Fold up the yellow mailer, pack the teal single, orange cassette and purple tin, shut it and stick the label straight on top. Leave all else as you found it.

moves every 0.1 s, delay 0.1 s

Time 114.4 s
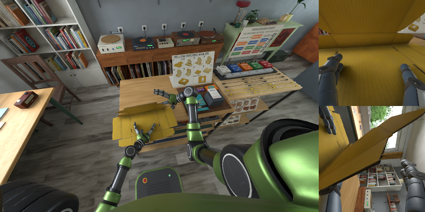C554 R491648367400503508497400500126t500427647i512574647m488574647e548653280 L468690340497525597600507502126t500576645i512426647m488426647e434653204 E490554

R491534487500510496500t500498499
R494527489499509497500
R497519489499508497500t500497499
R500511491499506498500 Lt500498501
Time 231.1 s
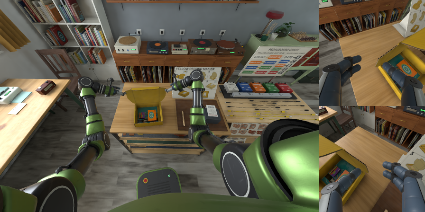C554 R516648399454572552573498568049t500467646i512533646m488532647e552642302 L424648389535571561586501448049t500534646i512468647m488467647e419636287 E490554

R499500499 L500499499
L499500499
R499500499
hold
hold
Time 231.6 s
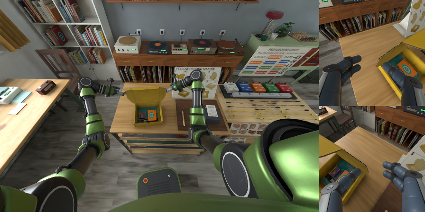C554 R516648399454572552573498568049t500467646i512533646m488532647e551642302 L424648389535571561586501448049t500534646i512468647m488467647e419636288 E490554

hold
R489505499499500500500t500505500i500495500m500495500 L512505501499500500500t500495500i500506500m500505500
R478512498 L523511503
R470516497t500505500m500495500 L530516503t500495500m500505500
R471516496t500505500i500495500m500495500 L528515502t500495500i500506500m500505500
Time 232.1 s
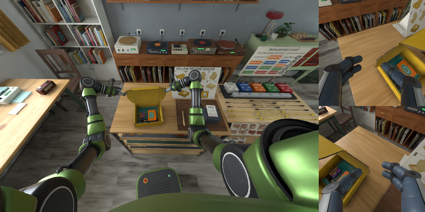C554 R511650399454572551573499568041t500470646i512529646m488529647e549643301 L428651390535572560586501448041t500530646i512473647m488471647e422637287 E490554

R477512496500500500500t500505500i500495500m500495500 L523512501500500500500t500495500i500506500m500505500
R484508497t500505500m500495500 L516509500t500495500i500506500m500505500
R492504498t500505500i500496500m500495500 L509504500t500495500i500506500m500505500
Rt500505500i500496500m500495500 L504501499t500495500i500506500m500505500
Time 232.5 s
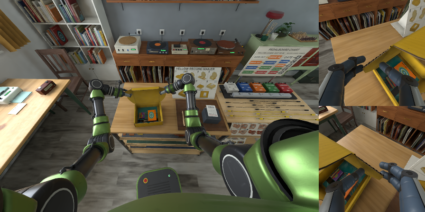C554 R503655398454572551573499568031t500476646i512524646m488523647e546644300 L436655391535572560586501448030t500524646i512479647m488476647e425639286 E490554

R501500497499500500500t500505500i500496500m500495500 L500499497499500500500t500495500i500506500m500505500
R503499495498500500500t500505500i500496500m500495500 L498499495498500500500t500495500i500506500m500506500
R504499492t500500499i500496500m500499500 L498499492t500495500i500506500m500500499
R504499489t500499500i500496501 L499499489t500497500i500506500m500499500
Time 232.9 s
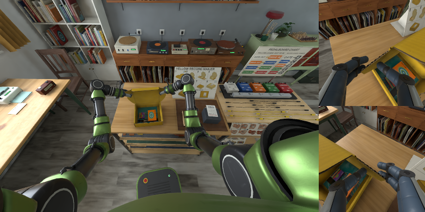C554 R503655397454573550573500568021t500481646i512520646m488519647e547644299 L436655390535573559586500448019t500519646i512486647m488481647e425639286 E490554

R501499486501500500500i500496501 L502499486t500500499i500506500
R498499485i500495500 L505499486501499500500t500501500i500506500
R495499485i500494500 L508499487t500501500i500506500
R493500486501501500500i500494500 L509500488502499500500t500489496i500507496m500510497
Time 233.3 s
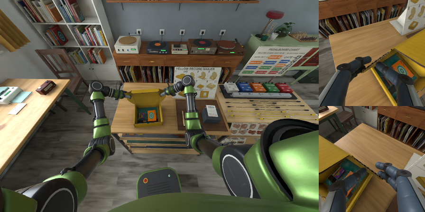C554 R503655393454573551573499568021t500479646i512515647m488520647e547647295 L437655386535573559586500449016t500518645i512492647m488478647e426642282 E490554

R493501486503507501500i500494500 L510501488503493500500t500481492i500511493m500516494
R493502486505515501500i500494500 L510502487505485500500t500485494i500507495m500513495
R493503483507523502500i500494500 L511503485508477499500t500488494i500507496m500514495
R492503481509528503500t500507498i500495498m500493498 L512503483510472498500t500487494i500510495m500515494
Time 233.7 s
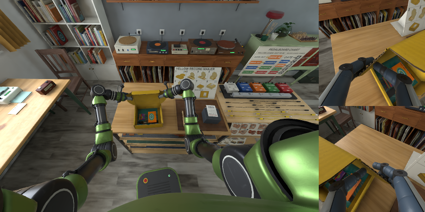C554 R501656388459570558580497559019t500479646i512508647m488522647e546651285 L440656382528570566591503459004t500511643i512497644m488481646e430648272 E490554

R491504480510531505500t500518492i500488493m500483494 L513504483510469497500t500485493i500513493m500518493
R490505481511531506500t500528486i500482489m500474490 L514505484511468496500t500484492i500516491m500520492
R489506483510531507500t500527485i500481488m500473489 L515506486511469495500t500483491i500519489m500520492
R488506484510530507500t500519490i500479488m500475490 L515506487511470495500t500483491i500521488m500519492
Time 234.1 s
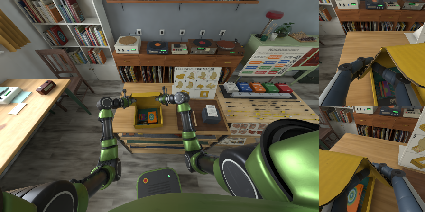C554 R499657383481561577597497526000t500496639i512505646m488517646e545657266 L443657378502561579600502495000t500507641i512496644m488485645e438656252 E490554

R488506486509529508500t500513494i500477487m500476490 L515506489510471494500t500483491i500524487m500519492
R487506487509527509500t500512494 L514506491510473494500i500525486
R487506489508523508500 L513506493509477494500i500526485
R487506491507518507500t500512493i500477488 L512505495508482495500i500527484m500515494
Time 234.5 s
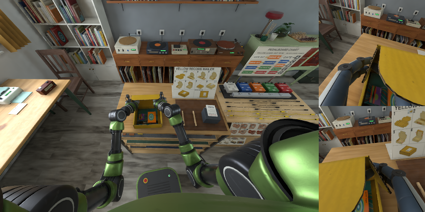C554 R497659380506552585599505490000t500498639i512506646m488516645e547658256 L446659374477552582595494531000t500506641i512494645m488489644e441658240 E490554

R489504495504511505500 L509504497505489496500i500528483m500513494
hold
Rt500512493i500476487 Li500530481m500511495
hold
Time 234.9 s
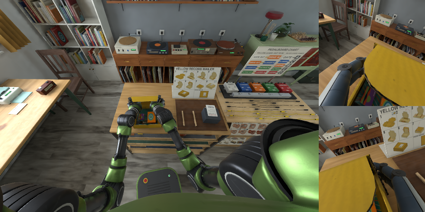C554 R496659378516548587597510477000t500498638i512508647m488515645e547658255 L447660373467548582590488543000t500506642i512493646m488491644e441658238 E490554

hold
R493503499499503502500
R493503499499506503500
R492502500500507504500 Li500531480
R492502500500506503500 Lt500484492
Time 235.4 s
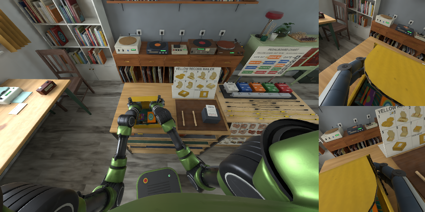C554 R496659378519548586595512472000t500498639i512508647m488515645e546658256 L447660373467548582590488543000t500506642i512493646m488491644e441658238 E490554

R492502500500504502500
hold
Rm500479491 Lt500484491i500532479m500510496
hold
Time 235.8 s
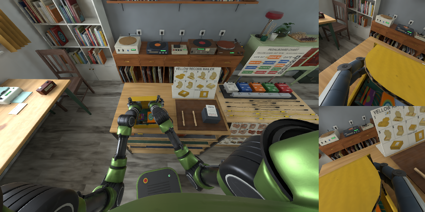C554 R495659379523548585593514467000t500498639i512508647m488515645e546658257 L447660373467548582589488543000t500506642i512493646m488491644e441658238 E490554

hold
R494505496504498502500 L505505495504500500500i500533478
R494509493509496502500 L505509489509498501500
R494512492512494502500 L505513484512498502500
R495512493513493501500 L506513484513499503500
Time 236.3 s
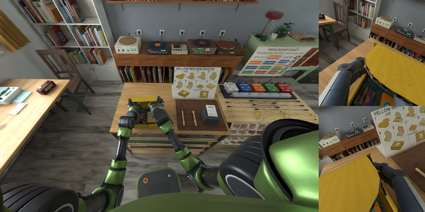C554 R495660377521542588594517470000t500498639i512508647m488515645e549658252 L447661371465542584589486544000t500506642i512493646m488491644e440658232 E490554

R495511495511492501500 L506512487511500504500t500485491i500534476m500509496
R496509497509493501500 L505510490508501504500
R496508498507493501500i500475486 L505508492506501503500t500481487i500524488m500514493
R497507498506493500500 L505508493505502503500
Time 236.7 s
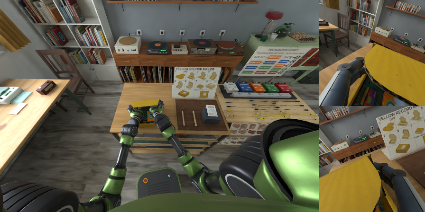C554 R495663376513530595596521480000t500498639i512508647m488514645e552658248 L447664367462529588589483543000t500506642i512492646m488491644e439658225 E490554

R497506497505494500500 L505507494504502503500
R498506497504495499500 L505506494503502503500
R497505497503496499500 L505505495503502503500
R497505498503496499500 L504505496503502503500
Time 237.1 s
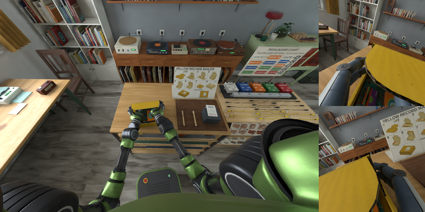C554 R495665376507523597597521488000t500498639i512508647m488514645e553658246 L448666365462522590590484541000t500505641i512491646m488491644e439657222 E490554

R497505498503496500500 L504505497502502503500t500482489i500526487
R498505498503496499500 L504505497502503502500
R498506497503496499500 L504506496502503503500
R498506497504496499500 L503506496503504503500
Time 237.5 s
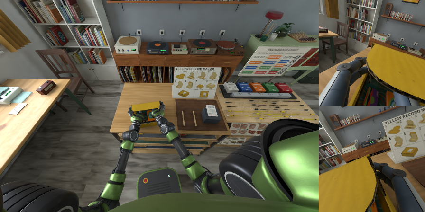C554 R495666375504519598598520492000t500498639i512508647m488514645e553658244 L448667364463518591591485540000t500505641i512491646m488491644e439657221 E490554

R498507496504495499500 L503507496503504504500
R498506497504495499500 L503506496503504503500
R498506497504496499500 L503506496503504503500
R498506497504497499500 L503506497503504503500
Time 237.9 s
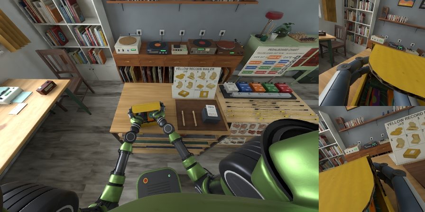C554 R495667374500514599598519498000t500498639i512508647m488514645e554657243 L448669363465513593592487536000t500505641i512491646m488491644e438657219 E490554

R498506496504497499500 L503507497503503503500
R498506496504497499500 L504507497504503503500
R498507496504497499500 L504507497504503503500
R498507496505497500500 L503507497504503503500t500483489i500526486
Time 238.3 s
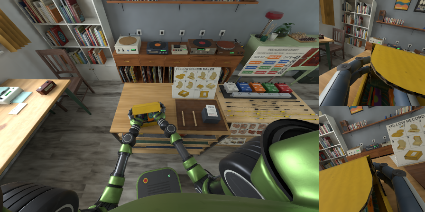C554 R496669373497509600598518501000t500498639i512508647m488514645e554657242 L448670361467507594594488533000t500505641i512491646m488491644e439657218 E490554

R498507496505498500500 L503507497504503503500
R498507496505498500500 L503507497504503503500
R497509495506498501500 L503509496506504504500
R497511494508498501500 L503511495507505506500
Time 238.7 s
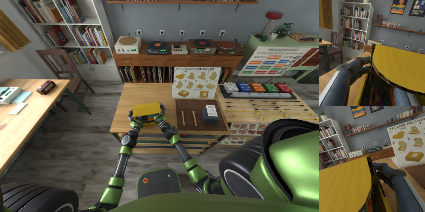C554 R496670372496503600598517504000t500497639i512508647m488514645e555657241 L448672360470501595595490530000t500505641i512491646m488491644e439657217 E490554

R497512493510499502500 L503513495509504506500
R498512493510500502500 L503513495509503505500
R499509496507500502500 L503509497507502503500
hold
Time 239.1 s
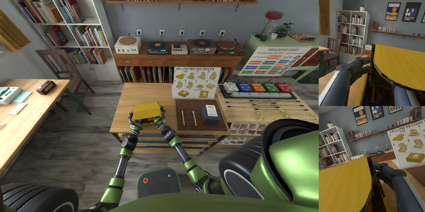C554 R496674369495492600598519506000t500497639i512508647m488514645e554657242 L448676358473489596596493526000t500505641i512491646m488491644e439657218 E490554

R498501499
L503501500
Rt500513491i500476487
Lt500487492i500520490m500511494
Lt500495498i500507498m500504499
Lt500501500i500499500m500499500
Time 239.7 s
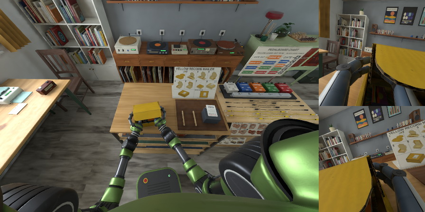C554 R497675369496490599598519506000t500497639i512508647m488513645e554657242 L448677357474487596596493525000t500505641i512491646m488491644e439657218 E490554

Lt500502500i500498500m500498500
Lt500504500i500498500m500497500
Lt500505500i500498499m500497499
Rt500515491i500478488 Lt500515502i500487499m500487500
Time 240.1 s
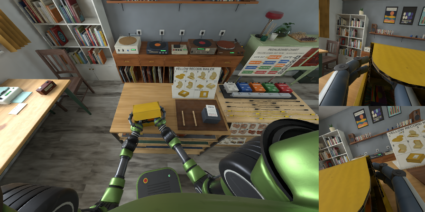C554 R496675369496490599598519506000t500496639i512507646m488512645e554657242 L448677357474488596597493525007t500509642i512485647m488485645e439657218 E490554

Lt500524503i500476498m500475500
Lt500531503i500469498m500465499
Rt500513493i500480490m500484493 Lt500532502i500470499m500467500
Rt500514492 Lt500524501i500480501m500481501
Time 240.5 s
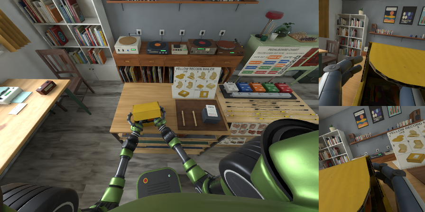C554 R496675369495490599598519507000t500496639i512507646m488512645e554657242 L449677357475488596597493525058t500534645i512462646m488459646e439657218 E490554

Rt500515491i500478489m500482492 Li500490501m500494501
Rt500516490i500477488m500481491
Lt500503500
hold
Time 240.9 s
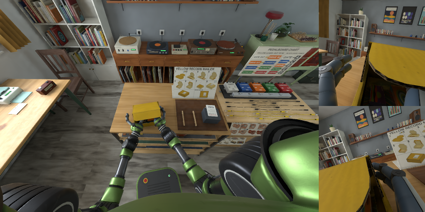C554 R496675369495490599598519507000t500496639i512507646m488512645e554657242 L449677357475488596597493525090t500554646i512447647m488447646e439657218 E490554

L498500498
L495501495500501501500
L494502492
L495503488500501501500
L500504482500501501500
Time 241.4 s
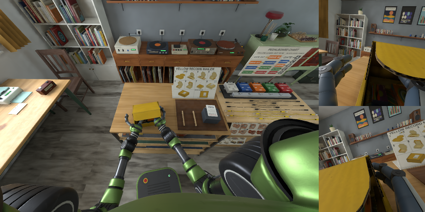C554 R496675369495490599598519507000t500496639i512507646m488512645e554657242 L447678355476488596597494524090t500554646i512447647m488447646e440657216 E490554

L504505475500502501500
L504505468498503501500
L499505466495504500500
L492503472492505499500
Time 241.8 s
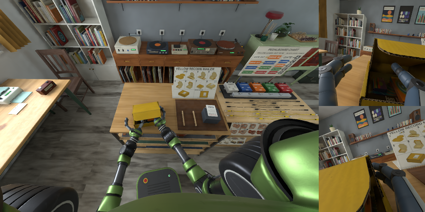C554 R496675369495490599598519507000t500496639i512507646m488512645e554657242 L448680345479490597598496521090t500554646i512447647m488447646e439655207 E490554

L486501481490506498500
L482500487489506498500
L481500490489506499500
L478498493487505499500
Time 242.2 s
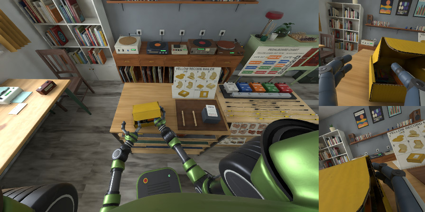C554 R496675369495490599598519507000t500496639i512507646m488512645e554657242 L443680340486503599599496514090t500554646i512447647m488447646e445652201 E490554

Rt500517490i500478489 L474496497484505499500
L471494499482505499500
L470492502481505499500
L472482511482506499500
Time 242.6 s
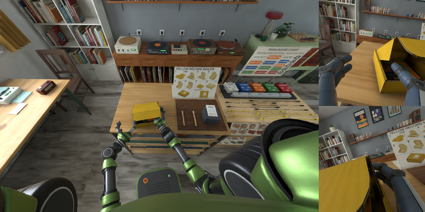C554 R496675369495490599598519507000t500496639i512506647m488512645e554657242 L433679339493523597600497508090t500554646i512447647m488447646e452653205 E490554

L474474523482507499500
Rt500515491i500480490m500483493 L476482537476506500500
Rt500511495i500485493m500488495 L478498546469504501500
Rt500510495 L480510552463499503500
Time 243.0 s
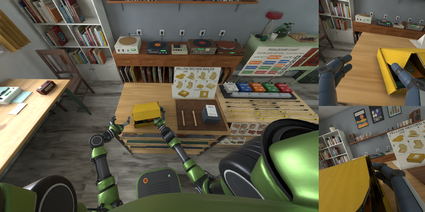C554 R496675369495490599598519507000t500496640i512507647m488512645e554657242 L424675353501554584600498500090t500554646i512447647m488447646e444658225 E490554

Rt500513493i500483492m500486494 L483514554461494505500
Rt500516490i500480490m500484492 L489512553461488507500
Rt500518488i500478488m500482491 L497507552463484509500
Ri500478489 L509500551465480511500
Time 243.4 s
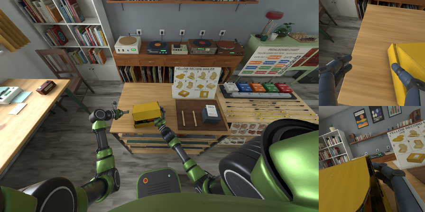C554 R496675369495490599598519507000t500496639i512507647m488512645e555657242 L420680369488583554599508511090t500554646i512447647m488447646e433654256 E490554

Rt500518489m500481491 L522493550469476513500
L538487547474474515500
L553484543479473517500
L565484536485475518500
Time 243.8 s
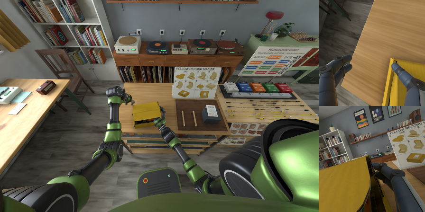C554 R496675369495490599598519506000t500496639i512506647m488512645e555657241 L430678385462591515589532533090t500554646i512447647m488447646e439640286 E490554

L571487527491478518500
L568496517497483517500
L561505508500487514500
L545516501502492510500
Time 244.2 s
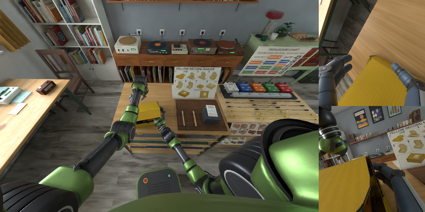C554 R496675368495490599598519506000t500496639i512506647m488512645e554657241 L453675393442581496570553549090t500554646i512447647m488447646e455625301 E490554

L529523497502496506500
L513528496
L505527497
L500519496502503498500
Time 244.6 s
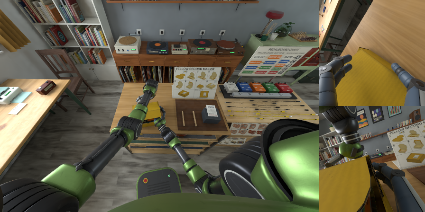C554 R496675369495490599598519507000t500496639i512506647m488512645e554657241 L461684392437578495564556552090t500554646i512447647m488447646e461622303 E490554

L498509495503506496500
L498502495
L498500496502503498500
hold
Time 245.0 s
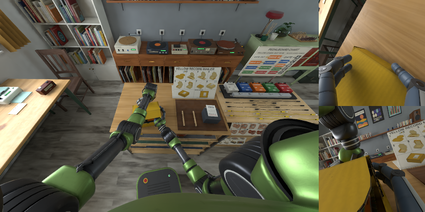C554 R496675369495490599598519507000t500496639i512506647m488512645e554657241 L461687391440580500569552550091t500554646i512447647m488447646e459627299 E490554

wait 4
L499499498
hold
hold
Lt500499499
hold
hold
Lt500499500
Rt500510494i500489495m500490496
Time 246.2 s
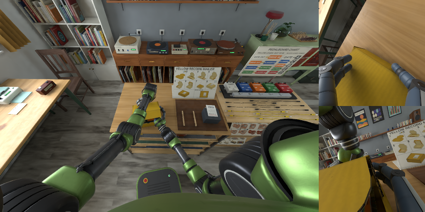C554 R496675368495490599598519507000t500495639i512507647m488512645e554657241 L460687391440580500569552550090t500554645i512447647m488447646e459628298 E490554

Rt500499500i500499500m500499500 Lt500499501
R501501497501499499500i500501500m500501500 L499499499499501500500
R503503495501498497500t500498500i500503500m500503500
R505506491501496494500t500497500i500504499m500504499
R507509486501495493500t500491502i500510499m500507500 L500499498
R507508481502495492500t500486504i500512500m500505501
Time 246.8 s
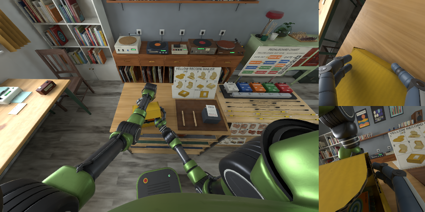C554 R497676367492489599598515510004t500491640i512510647m488515645e555657238 L460687391440580500570552549090t500554646i512447647m488447646e459627298 E490554

R505506476502495491500t500484505
R506503472500494492500t500492503i500505500m500502501
R508503468497494494500t500499502
R511504470494494497500
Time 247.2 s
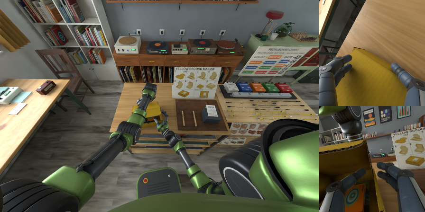C554 R499679358484490598598505517026t500477645i512520647m488520646e558655230 L460687391440580500570552549090t500553646i512447647m488447646e459627299 E490554

R510504476491495498500t500501500
R509504484489496497500
R508504488488496497500 Lt500501500
R506498485493493494500
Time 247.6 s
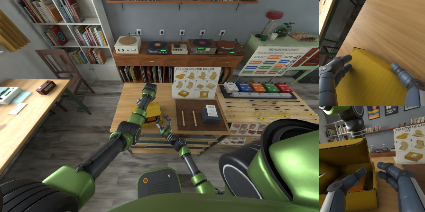C554 R503681350478501597597503522024t500478645i512520647m488520646e559653222 L460687391440580500570552549090t500553646i512447647m488447646e459627299 E490554

R501487479501488491500
R491479475509482486500 L499499499501500500500
R480476476514477482500 L499499498501499499500
R472480478514474478500 L499500498
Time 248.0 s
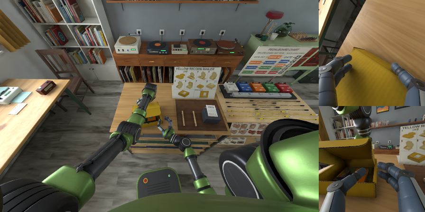C554 R502676343463503593592491537025t500478645i512520647m488520646e556651216 L460687391440580500569552550090t500554646i512447647m488447646e459628299 E490554

R470487479513474475500 L499501498501498498500
R471494479512475473500
R474500480510476471500 L499501498501498498500m500501501
R478504481509478470500 L499501497501498498500
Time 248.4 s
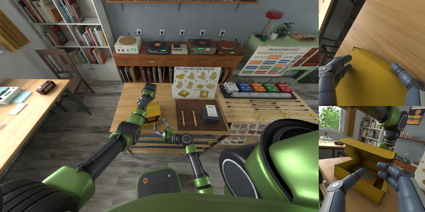C554 R491672335437505577569457559025t500478645i512520647m488520646e556652219 L460687391441581500569551551091t500554646i512447647m488446646e458628298 E490554

R483507484508480468500 L499501497501498498500
R487508487508482466500 L499502497501498498500m500503501
R491508492508485465500 Lm500504501
R494505498510489465500
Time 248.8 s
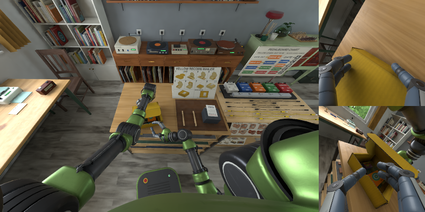C554 R485675330426526562530431565025t500478645i512520647m488520646e558654225 L460687391442582499569549553092t500554646i512447647m488444647e458628298 E490554

R496500503512493464500 Lm500505500
R496492509514497465500 Lm500506500
R494482515517501467500
R492479520517504472500 Lm500507501
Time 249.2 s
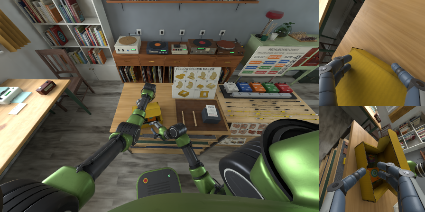C554 R484676331437547562491417555025t500478645i512520647m488520646e559656235 L460687391442582499569549553092t500554646i512447647m488445646e458628298 E490554

R490483523515505480500 Lm500507501
R491489520511504488500 Lm500508501
hold
hold
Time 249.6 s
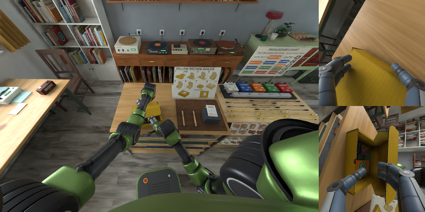C554 R481670339451548573474412541024t500478645i512520647m488518646e556657243 L460687391442582499569549553092t500554646i512447647m488445646e458628298 E490554

Rm500504501 Lm500509501
hold
Rm500505501 Lm500510501
R505495498m500506502
R515487495
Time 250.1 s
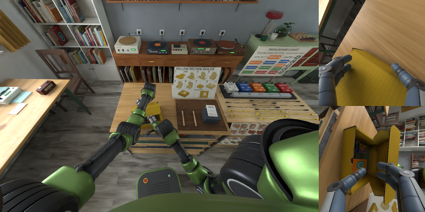C554 R481670340452548573473412540024t500478645i512520647m488518646e556657243 L460686391442582499569550552091t500554646i512447647m488445646e458628298 E490554

R525475496500501501500m500506502 Lm500510501
R532462501500501502500m500504501
R532453511501500502500m500502500
R528448523503498502500 L500499499m500503500
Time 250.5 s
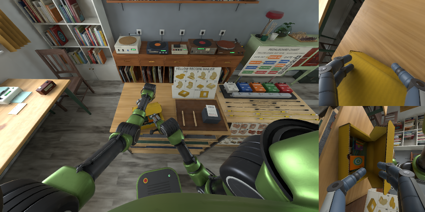C554 R490660339452547574475412540026t500478645i512520647m488523648e555657242 L460687390443582499569549553088t500554646i512447647m488452647e458629298 E490554

R514464530503497501500m500498499 Lm500502500
R495493530501497500500m500497499 Lm500501500
R483519525499497498500 Lm500499500
R482529517 Lm500498500
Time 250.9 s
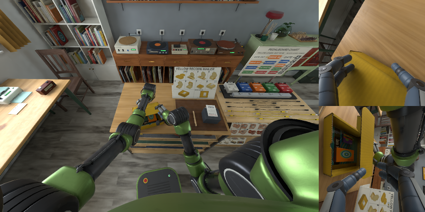C554 R494651349449545573474411537026t500478645i512520647m488522647e549658251 L460687390443582499569549553088t500554646i512447647m488452647e458629298 E490554

R488527511t500500501 Lm500497500
R494522506500500499500 Lm500496499
R498518502 L499498497499501502500m500496499
R500514497t500497501 L496497496497503507500
